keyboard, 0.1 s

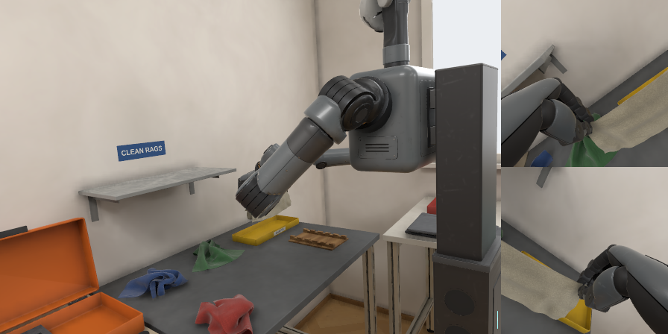R 129 287 1430, -15 98 15, -72 -22 66, 0, tips 17 46 120, 25 58 125, 6 56 124, -13 51 121. L -24 289 1255, -16 98 14, 75 21 -62, 0, tips 15 -40 123, 24 -52 125, 6 -52 125, -13 -48 121. Base. Camera 502, -1 13 99, 100 8 0

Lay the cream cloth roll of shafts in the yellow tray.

R> a3 r1 w11 i1 j1 L> a2 r1 w10 i1 j1
